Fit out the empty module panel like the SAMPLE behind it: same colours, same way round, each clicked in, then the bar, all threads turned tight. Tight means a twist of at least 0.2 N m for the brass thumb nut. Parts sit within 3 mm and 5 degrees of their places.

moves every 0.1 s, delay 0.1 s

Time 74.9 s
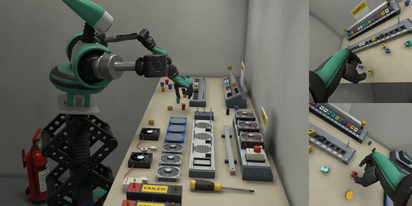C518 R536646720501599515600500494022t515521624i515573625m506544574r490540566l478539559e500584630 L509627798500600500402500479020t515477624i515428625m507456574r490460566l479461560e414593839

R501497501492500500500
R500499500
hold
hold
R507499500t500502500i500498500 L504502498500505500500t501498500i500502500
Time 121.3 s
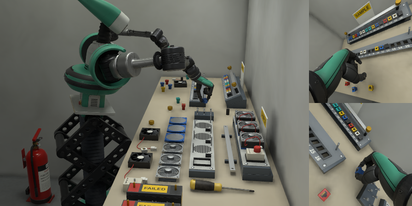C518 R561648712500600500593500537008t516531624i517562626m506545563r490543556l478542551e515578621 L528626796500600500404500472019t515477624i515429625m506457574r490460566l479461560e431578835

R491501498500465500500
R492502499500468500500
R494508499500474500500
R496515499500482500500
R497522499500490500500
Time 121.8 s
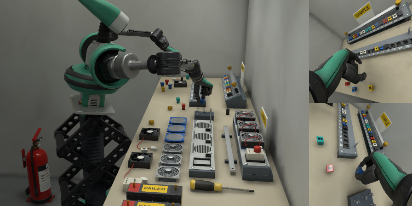C518 R557651712500600500560500580008t516531624i517562626m506545563r490543556l478542551e512582616 L528627796500600500404500472019t515477624i515429625m506457574r490460566l479461560e431578835

R499522500500496500500
R499517500e503502504
R500510500e502500503
R500504500t506528488i503473488
hold
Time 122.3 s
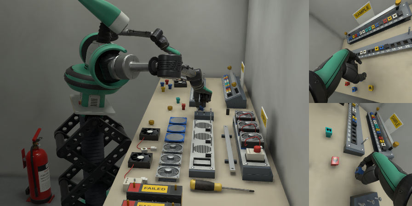C518 R556659712500600500555500583008t516531624i517562626m506545563r490543556l478542551e513584617 L528627796500600500404500472019t515477624i515429625m506457574r490460566l479461560e431579835

hold
hold
R500501500t500527489
R500503500
R500504500
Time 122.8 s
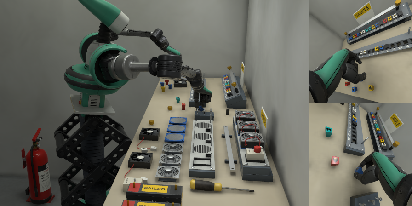C518 R556660712500600500555500583007t521531624i516562625m506545563r490543556l478542551e513584617 L528627796500600500404500472019t515477624i515429625m506457574r490460566l479461560e431579835

R500504500
R500504500
R500505500t499527489
R500500500
hold
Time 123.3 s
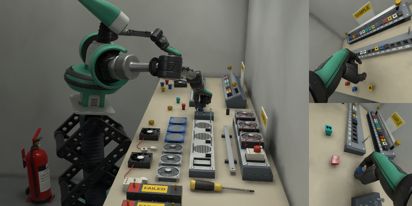C518 R556661712500600500555500583008t520531624i516562625m506545563r490543556l478542551e513585617 L528626796500600500404500472019t515477624i515429625m506457574r490460566l479461560e431579835

R500500500
Rt499527489i505472488
hold
hold
Rt499523491i505476490
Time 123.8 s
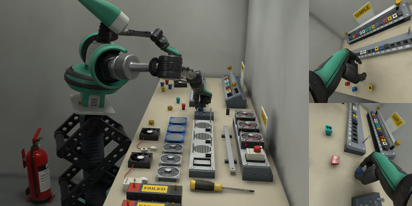C518 R556661712500600500555500583007t518531624i515563625m506545563r490543556l478542551e513585617 L528627796500600500404500472019t515477624i515429625m506457574r490460566l479461560e431579835

Rt500510497i502489497
Rt501500500i499500500
Rt504498500i493502499
R500500499500499500500t503499500i498502500
Rt501499500i498502500
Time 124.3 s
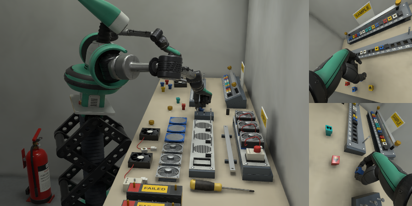C518 R556661712500600500555500583011t518529624i517564626m506545563r490543556l478542551e513585617 L528627796500600500404500472019t515477624i515429625m506457574r490460566l479461560e431579835

Rt500496500i498504500m500500501
Rt499492500i498508499m500499505r500499502l500499504
Rt498494500i499509499m500498505r500498506l500499503
Rt498496500i500505500m500499507r500498504l501498506
Rt498499500i500500501m500500506r500498506l501499504
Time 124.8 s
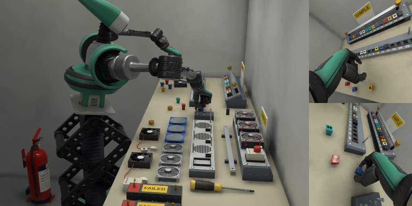C518 R556661712500600500554500584021t517522624i515573625m506544568r490541560l478540554e513585617 L528627796500600500404500472019t515477624i515429625m506457574r490460566l479461560e431579835

Ri500498500m500500505r500499505l500500503
Rt499500500i500498500l500500502
R499499500499500498500m500500502r500500502
R498499501497500495500r500500501
R497500502492500488500r500500501l501500501
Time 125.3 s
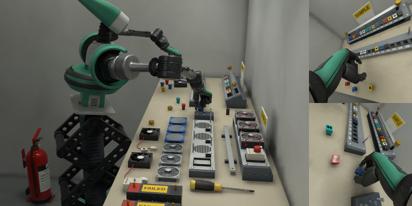C518 R556661712502600499554500584021t515521624i515572625m506543574r490540565l478539559e513584617 L528627796500600500404500472019t515477624i515429625m506457574r490460566l479461560e431579835

R496501502488500482500
R495501502486500478500
R495502502485500476500
R496503503485500476500e513500526
R497503503486500477500e513500528
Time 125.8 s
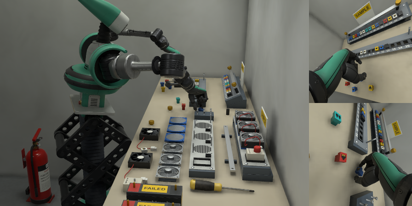C518 R556661712532592479554500584021t515522624i515572626m506543574r490540566l479539559e516584622 L528627796500600500404500472019t515477624i515429625m506457574r490460566l479461560e431579835

R497503502489500482500
R498502501492500487500
R499501500496500493500
hold
hold
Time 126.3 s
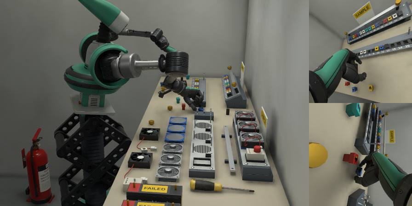C518 R555661712556575464554499584021t515522624i515572626m506543574r490540566l479539559e521585633 L528627796500600500404500472019t515477624i515429625m506457574r490460566l479461560e431578835

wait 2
Rt500504500i500495500
Ri500494500
Rt500504500i500494500
Rt500504500i500494500
Ri500494500
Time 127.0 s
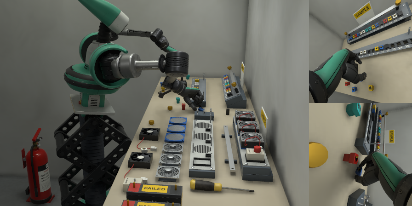C518 R555661712556575464554499584014t515525624i515567626m506543574r490540566l479539559e521585633 L528627796500600500404500472019t515477624i515429625m506457574r490460566l479461560e431578835

Rt500504500i500494500
Rt500504500
Rt501508498i502491497m500500499r500500499
Rt502518494i503481492m500500497r500500497l500500497
Rt503527489i505472487
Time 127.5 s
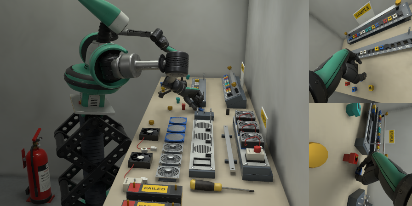C518 R555661712556575464554499584010t515528624i516562626m506544574r490540566l479539559e521585633 L528627796500600500404500472019t515477624i515429625m506457574r490460566l479461560e431578835

R500498500t503528490i505474489m500500497r500500497
R499494500t503528490m500500497r500500497l501500498
R499487500500500501500m500500497l501501498
R500480500501500502500m500500497r500500497l501501498
R501478499503500506500m500500497r500500497l500500498
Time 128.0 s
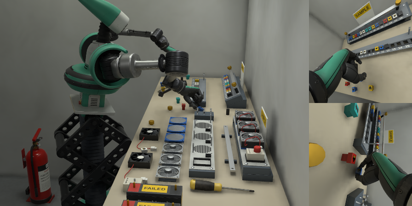C518 R555658712555575464554500584008t515529624i515560625m506544569r490540561l479540555e520583631 L528627796500600500404500472019t515477624i515429625m506457574r490460566l479461560e431578835

R502482498508500514500e489489478
R504487498513500522500m500500497r500501497l500500498
R505492497517500527500
R505497496519500530500m500500497l500501498
R506498496520500531500
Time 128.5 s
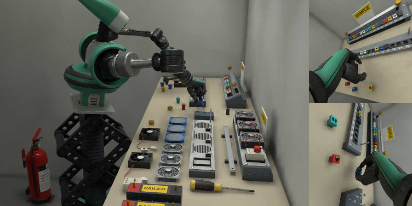C518 R556652712526595482554501584008t515529624i515560625m507544565r490541557l479540552e513581618 L528627796500600500404500472019t515477624i515429625m506457574r490460566l479461560e431578835

R507498497520501531500t504528489m500501498r499501499l500501499
R507499496520501531500
R506500496520500531500
R505502496520500531500t504527490i505474488r500502499
R504504497519500529500
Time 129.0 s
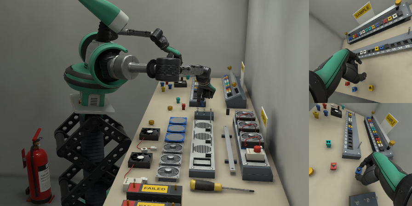C518 R557652711477596514555501584008t515529624i515561625m507545563r490542556l478541551e511587614 L528627796500600500404500472019t515477624i515429625m506457574r490460566l479461560e431578835

R503508498516500524500
R502511499511500517500
R500511500506500509500
R500509500
R499505500501500501500
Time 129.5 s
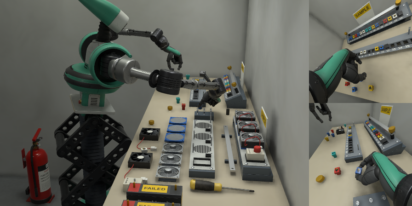C518 R557656711445575536555500584009t515529624i516561625m507545563r490543556l478541551e513600617 L528627796500600500404500472019t515477624i515429625m506457574r490460566l479461560e431578835

hold
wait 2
R500500500
R500502500
R500504500
R500505500
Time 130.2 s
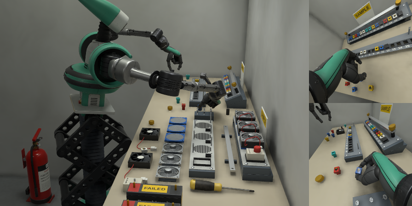C518 R557657711444575537555500583009t515529624i516561625m507545563r490543556l478541551e513600617 L528627796500600500404500472019t515477624i515429625m506457574r490460566l479461560e431578835

R500504500
R499504501
R499504500
R500504500
R500499500
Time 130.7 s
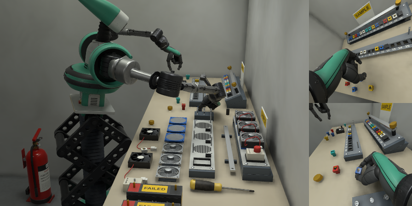C518 R557659711445575537555500583009t515529624i516560625m507545563r490543556l478541551e513601617 L528626796500600500404500472019t515477624i515429625m506457574r490460566l479461560e431578835

hold
hold
hold
hold
hold
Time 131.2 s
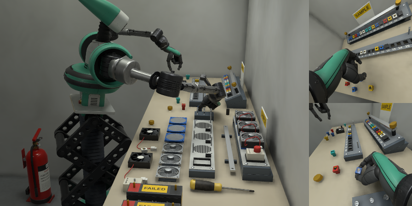C518 R557659711444575537555500584009t516529624i516560625m507545563r490543556l478541551e513601617 L528627796500600500404500472019t515477624i515429625m506457574r490460566l479461560e431578835

Rt502516495i502485495
Rt500501500i500499500
Rt500499500i500501500
Rt500499500i500501500
Rt500499500i500501500
Rt500498500i500502500
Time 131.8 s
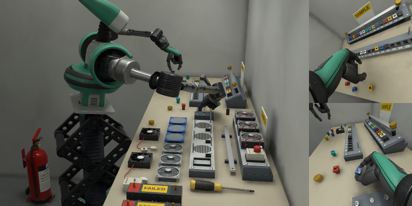C518 R557659711444575537555500584012t515526624i516563626m507545563r490543556l478541551e513601617 L528627796500600500404500472019t515477624i515429625m506457574r490460566l479461560e431578835

Rt500493500i500509500m500500502r500499502l500499502
Rt500493500i500509500m500499507r500498506l500498505
Rt500496500m500500507r500499504l500499504
Rm500500506r500497504
Rt500501500m500500505r500498504l501500502
